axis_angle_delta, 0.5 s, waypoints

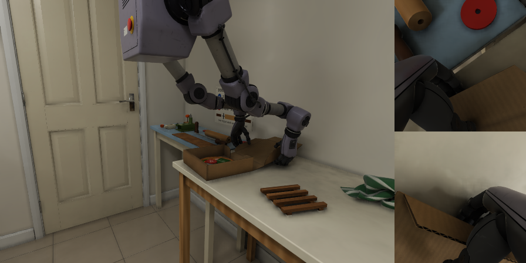R 583 -59 46, 11 83 -54, -8 -54 -84, 60, tips 15 9 124, 24 84 126, 5 84 126, -14 84 122, -36 85 109. L 573 165 36, 5 -64 -76, 6 -76 65, 37, tips 14 -19 125, 23 -70 126, 5 -71 125, -13 -71 122, -34 -73 109. Base. Camera -250 -736 370, 48 85 -22, 87 -49 2

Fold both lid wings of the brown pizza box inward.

right position: 0.0 0.0 0.0; rotation: 0.74 -0.56 -0.37 0.4; gripper: 6.1; thumb: 0.0 0.1 0.0; index: 0.0 0.0 -0.1; middle: 0.0 0.3 0.0; ring: 0.0 0.0 0.0; little: 0.0 0.0 0.0
left position: -0.1 0.7 -0.5; rotation: 0.27 0.52 0.81 0.1; gripper: 0.0; thumb: 0.3 -3.4 -0.9; index: -0.2 1.7 -0.5; middle: 0.0 1.1 -0.3; ring: 0.0 0.7 -0.1; little: 0.0 0.3 0.0
base: 0.0 0.0 0.0
